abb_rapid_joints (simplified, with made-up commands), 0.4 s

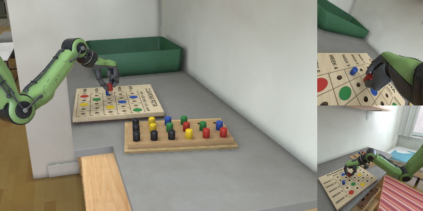R joints 14 8 112 -76 9, 575 -210 884, 22 -4 -97, 97 -13 23, 15, tips 15 31 124, 24 60 126, 6 61 125, -10 43 55. Torso joints 680. Base. Camera -363 -1194 1299, 73 58 -35, 62 -79 -1
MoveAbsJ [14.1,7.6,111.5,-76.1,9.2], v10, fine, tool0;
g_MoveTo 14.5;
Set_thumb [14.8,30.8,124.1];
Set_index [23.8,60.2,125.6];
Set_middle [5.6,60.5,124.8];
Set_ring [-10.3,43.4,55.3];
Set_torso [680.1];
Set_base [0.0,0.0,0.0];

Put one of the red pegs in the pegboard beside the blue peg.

MoveAbsJ [13.0,6.3,110.2,-73.6,7.8], v40, fine, tool0;
g_MoveTo 0.6;
Set_thumb [15.9,41.7,121.1];
Set_index [22.4,53.4,123.6];
Set_middle [6.4,58.0,123.5];
Set_ring [-10.3,42.5,55.8];
Set_base [-0.1,0.0,0.0];
